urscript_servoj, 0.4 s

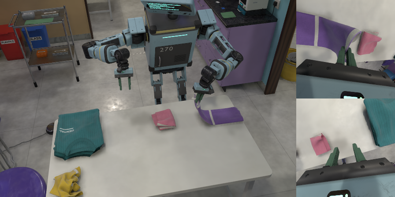R joints 85 78 -54 125 77 -90 50, 437 -386 1070, 37 -4 -93, -11 -99 0, 44. L joints 86 22 -65 87 74 -89 55, 535 55 961, 5 -28 -96, -7 -96 27, 7. Torso joints 468. Base. Camera 1839 -432 2172, -75 10 -65, 17 98 -5
servoj([1.4922, 1.3631, -0.9411, 2.1898, 1.3432, -1.5689, 0.8814]) # right
rq_move(154) # right
servoj([1.5002, 0.3849, -1.1355, 1.5180, 1.2892, -1.5490, 0.9580]) # left
rq_move(239) # left
set_torso([0.468])
set_base([0.000, 0.000, 0.0000])

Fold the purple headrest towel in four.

servoj([1.4947, 1.3632, -0.9394, 2.1912, 1.3440, -1.5715, 0.8824]) # right
servoj([1.4596, 0.5360, -1.0452, 1.5691, 1.4079, -1.4990, 0.8503]) # left
rq_move(245) # left
